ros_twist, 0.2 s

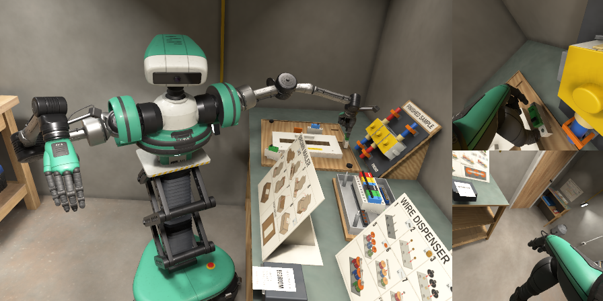R 430 -407 310, 0 0 -100, 100 0 0, 96, tips 15 -12 123, 21 106 124, 4 106 125, -13 107 122, -28 104 102. L 153 868 94, 1 -1 -100, 75 -66 1, 37, tips 15 -11 124, 15 -82 125, 6 -43 74, -10 -40 66, -22 -39 59. Base. Camera 1209 -396 826, -77 41 -49, 46 89 3

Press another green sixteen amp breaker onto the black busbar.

right_twist: {linear: {x: 0.000, y: 0.000, z: 0.000}, angular: {x: 0.00, y: 0.00, z: 0.00}}
right_gripper: {position: 0.096}
right_thumb: {thumb_x: 0.000, thumb_y: 0.000, thumb_z: 0.000}
right_index: {index_x: 0.000, index_y: 0.000, index_z: 0.000}
right_middle: {middle_x: 0.000, middle_y: 0.000, middle_z: 0.000}
right_ring: {ring_x: 0.000, ring_y: 0.000, ring_z: 0.000}
right_little: {little_x: 0.000, little_y: 0.000, little_z: 0.000}
left_twist: {linear: {x: -0.002, y: 0.010, z: -0.075}, angular: {x: 0.00, y: 0.00, z: 0.02}}
left_gripper: {position: 0.037}
left_thumb: {thumb_x: 0.000, thumb_y: 0.000, thumb_z: 0.000}
left_index: {index_x: 0.000, index_y: 0.000, index_z: 0.000}
left_middle: {middle_x: 0.000, middle_y: 0.000, middle_z: 0.000}
left_ring: {ring_x: 0.000, ring_y: 0.000, ring_z: 0.000}
left_little: {little_x: 0.000, little_y: 0.000, little_z: 0.000}
cmd_vel: {linear: {x: 0.000, y: 0.000}, angular: {z: 0.00}}
